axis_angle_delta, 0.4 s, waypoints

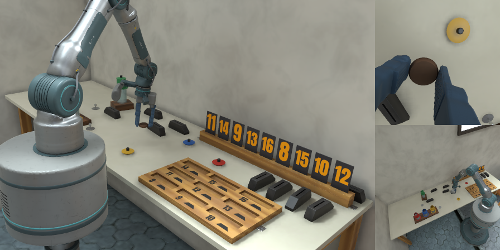R 455 239 110, -11 7 -99, -81 57 13, 41. Base. Camera -304 -1155 740, 55 75 -37, 81 -58 3

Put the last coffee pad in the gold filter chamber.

position: -5.3 13.7 3.3; rotation: 0.94 0.31 0.13 0.5; gripper: 3.9
base: 0.0 0.0 0.0
